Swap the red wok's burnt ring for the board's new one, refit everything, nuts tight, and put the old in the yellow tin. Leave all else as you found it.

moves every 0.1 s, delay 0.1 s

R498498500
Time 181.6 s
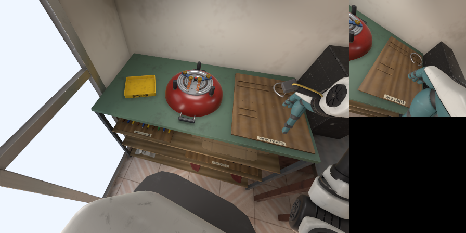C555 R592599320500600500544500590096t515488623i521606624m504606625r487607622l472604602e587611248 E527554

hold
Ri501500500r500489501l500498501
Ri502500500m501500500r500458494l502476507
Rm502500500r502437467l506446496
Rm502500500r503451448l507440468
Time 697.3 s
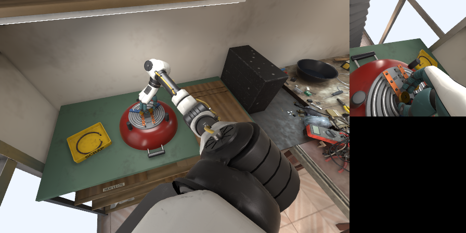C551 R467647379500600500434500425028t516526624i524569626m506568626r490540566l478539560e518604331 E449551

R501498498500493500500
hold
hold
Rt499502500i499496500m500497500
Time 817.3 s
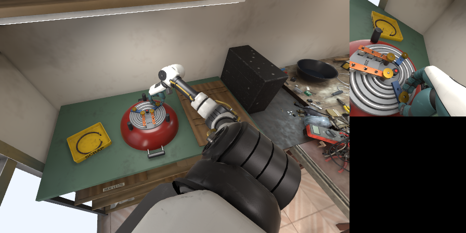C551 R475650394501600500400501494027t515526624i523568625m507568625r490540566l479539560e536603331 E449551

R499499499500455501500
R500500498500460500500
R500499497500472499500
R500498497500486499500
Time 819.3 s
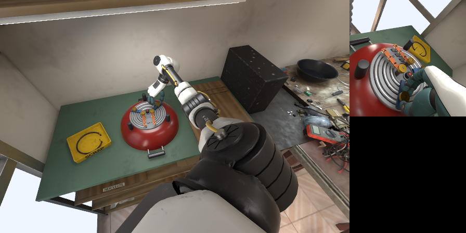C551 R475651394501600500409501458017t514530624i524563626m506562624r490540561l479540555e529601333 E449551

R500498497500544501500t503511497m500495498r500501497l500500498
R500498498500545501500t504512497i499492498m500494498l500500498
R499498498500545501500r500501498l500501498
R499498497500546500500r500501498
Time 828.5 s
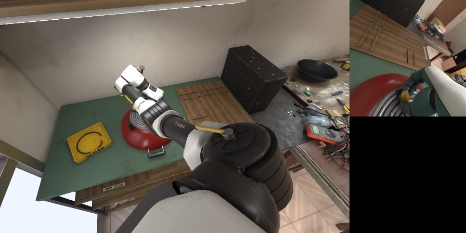C551 R475651394500600500600500493017t514530624i524563625m506562625r489543556l478542551e487599324 E449551

R500495498500465500500t500496500i500504500m500504500
R500496498500456500500t500496500i500505500m500504500
R500496498500449500500i500503500m500503500
R500496498500445500500m500502500r500499502l500499501
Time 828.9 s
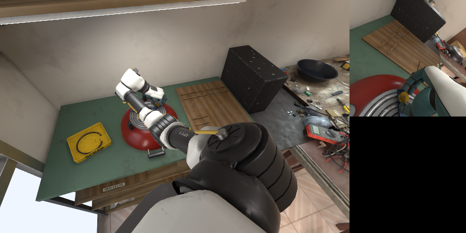C551 R475650394499600499591501542026t514526625i524567625m506566625r489543556l478542551e498613315 E449551

R500496498500442500500t501500500r500498506l501498505
R500496499501442500500r500499504l501499504
R500497499501443500500m500501501r501497504l501499506
R500497499500442500500r501498504
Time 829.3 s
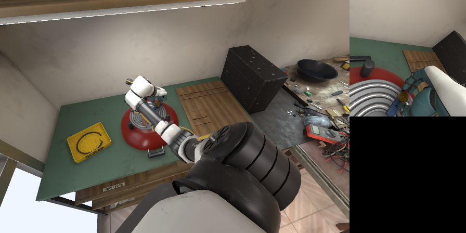C551 R475649394500600499532500595027t515525625i524568625m506567625r490541560l478540555e518622310 E449551

R500497499500442500500l501499503
R500498499500442501500r500500502l500500501
R499498498499444501500r500500502l500500501
R499498499499446501500
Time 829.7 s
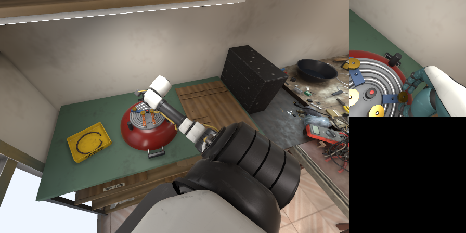C551 R475649394501600500454501589028t515525625i524568625m506568626r491539564l479539559e541617316 E449551

R499498499499449501500r499501501
R500499500499454501500
R500499500499456501500
R500499501499456501500
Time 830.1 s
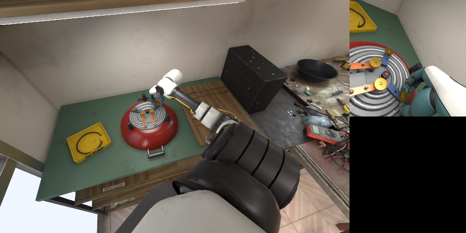C551 R475649394501600500408501539028t515525625i524568625m506568626r490540566l479539559e546607325 E449551

R500499500500455500500
R500499500500454500500
R499500499500453500500
R499500499500455501500
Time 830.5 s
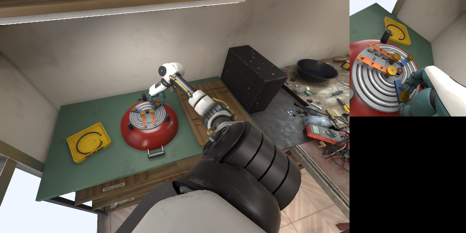C551 R475650394501600501403501477028t515525625i524568625m506568626r490540566l479539559e530602333 E449551

R499500498500460500500
R500499497500472500500
R500498497500486499500i500501500
hold
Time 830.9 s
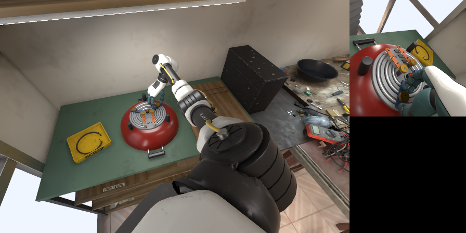C551 R475651394499600500424500434028t515525625i524568625m506568626r490540566l479539559e514594337 E449551

hold
hold
Rt500506500i500495500m500494500
hold
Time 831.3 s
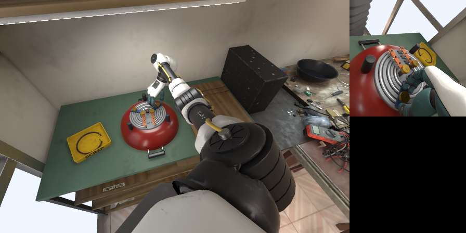C551 R475651394500600500425501434028t515525625i524568625m506568626r490540566l479539559e513594338 E449551

R500498498500501500500t500506500i500495500m500494500
Rt500500499i500495500m500496500
R501498497500502500500t500506498i500498499m500497498
R501498497501503500500t501512496i499496498m500496497r500500498l500500498
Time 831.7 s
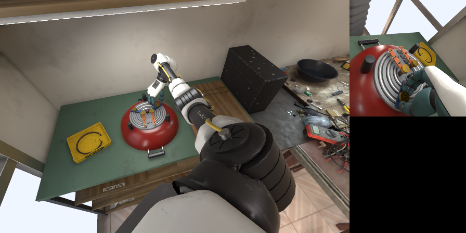C551 R475651394500600500425500434019t515528625i524563626m506562626r490540566l479539559e514594337 E449551

R501498498501508500500t502517495i499495498m500494497r500500497
R500497498500514500500l501500497
R501497498500526500500t502514496r500500497
R501497498500537500500i499494498r500500497l501501498
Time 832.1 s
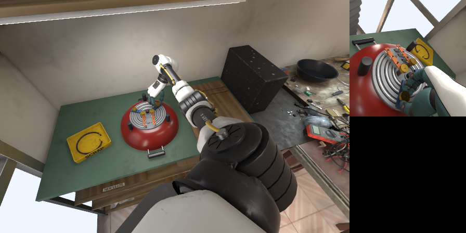C551 R475651394501600500416501446016t514531624i524563625m506562625r490540563l479540557e523599335 E449551

R500497497501543501500l501500498
R500498498501544501500r500501497l500500498
R500497498500545501500
R499497498500546501500t504514496m500493497r500501497l500500498
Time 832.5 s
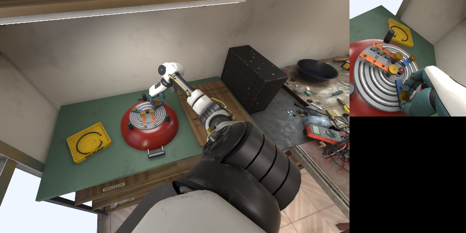C551 R475651394501600500400501503016t514531624i524563625m506562625r490540559l479540554e542605327 E449551

R499498498501546500500
R499497498501547500500r500501498l500501498
R499497498500547500500
R499497498500549500500
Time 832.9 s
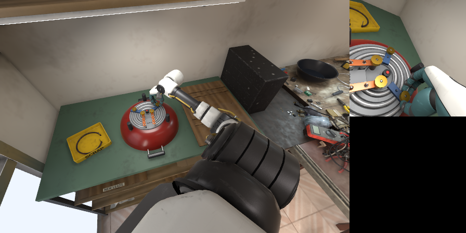C551 R475651394501600499422501562016t514531624i524563625m506562625r490541557l478541552e545613319 E449551

R499498499501553500500r500502499l500501499
R499498499501556499500
R499497499501557499500
R499497499500558499500
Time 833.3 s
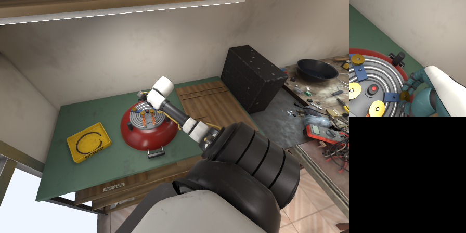C551 R475651394499600499484501599016t515531624i524564625m506562625r490543556l478542551e528622310 E449551

R499497499500558499500
R499497499500558498500
R499497499500558498500
R500497500500557499500
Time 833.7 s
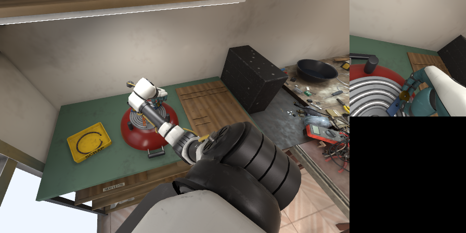C551 R475651394499600499560501580016t515531624i524563625m506562625r490543556l478542551e505619312 E449551

R500497499500556499500
R500497499499554499500
R500497499499547499500
R501497499499537499500
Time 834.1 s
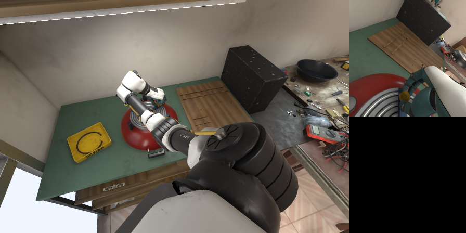C551 R475651394499600500599501517016t514531624i524563625m506562625r490543556l478542551e490603321 E449551

R501496498500522499500
R501496498500509499500t504514496
hold
hold
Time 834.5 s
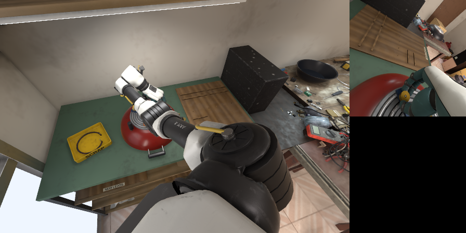C551 R475651394500600500600500490016t515531624i524563625m506562625r490543556l478542551e486597325 E449551

R501496499500496500500t503510497i499495499m500495498
R501495499500490500500t501504499i500498499m500499499
R500495499500477500500t500499500i500501500m500501500
R500494499500465500500t499497500i500503500m500504500
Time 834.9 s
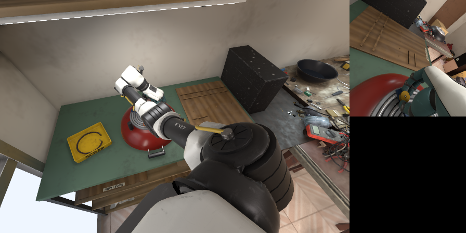C551 R475651394499600500600501499018t515530624i524563625m506562625r490543556l478542551e489602322 E449551

R500495498499456499500t499497500i500504500m500504500
R500496498500449499500i500502500
R500496498500445500500t500498500i500501500m500503500r500499502l500499501
R500496498500442500500i500501500r500498506l501498505
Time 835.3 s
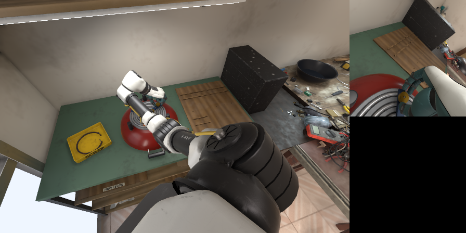C551 R475650394500600499581501559025t515527624i524567625m506566625r490543556l478542551e502617313 E449551

R500496498500443500500r500499504l501499504
R500497498500443500500r500497504l501498504
R500497499500442500500r500498504l501498503
R500498499500442501500
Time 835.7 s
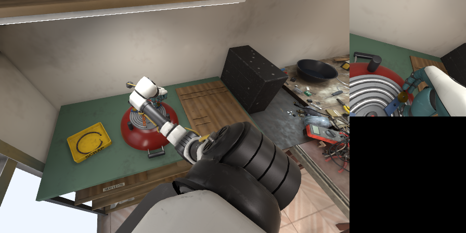C551 R475649394501600499513501599027t515526624i524568625m506568625r490540562l479539556e524622311 E449551

R500498499500443501500l500500502
R499498499500443501500r500500502
R499498499500446501500
R500498499499450501500r500501501l500501501
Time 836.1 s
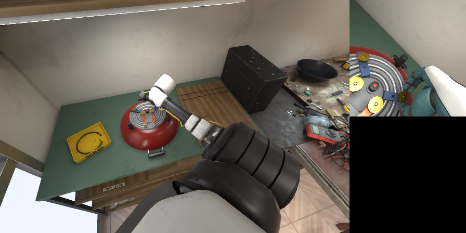C551 R474649394502600500438501578027t515526624i524568625m506568625r490539565l479538559e544614318 E449551

R500499499499454501500r500501501
R500499500499456501500
R500499501499456500500
R500499501500455500500
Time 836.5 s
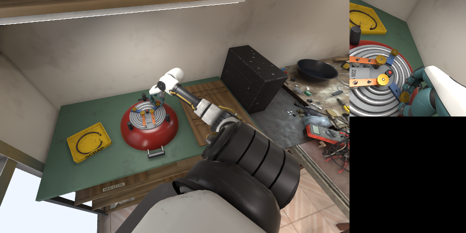C551 R475650394501600500403501525027t515526624i524568625m506568625r490540566l479539559e544605327 E449551

R499500500500454500500
R499500499500453500500
R499499498500455500500
R500499498500461500500
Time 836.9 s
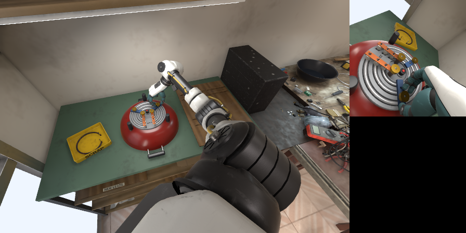C551 R475650394501600501408501462027t515526624i524568625m506568625r490540566l479539559e525600334 E449551

R500499497500472500500
R500498497500485500500
hold
hold
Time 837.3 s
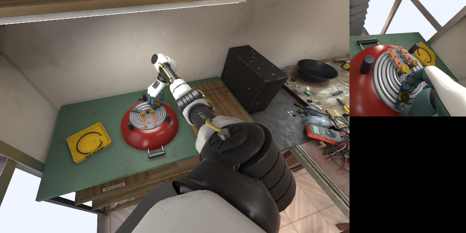C551 R475651394500600500426500433027t515526624i524568625m506568625r490540566l479539559e514594337 E449551

hold
Rt500505500i500497500m500495500
R500498498500501500500
R500498498i500497500m500495500
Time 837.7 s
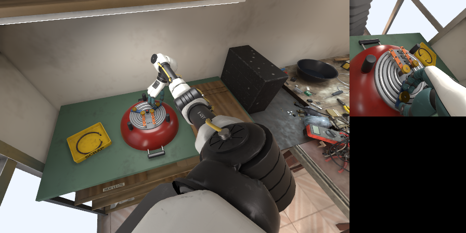C551 R475651394500600501425500433023t515528624i524566625m506566625r490540566l479539559e513594338 E449551

R500498498500501500500t500499500i500497500m500495500
R500498497500502500500i500497501
R500498497500503500500i500496501m500501500
R501498498501508500500t501502500i499500500m500499500
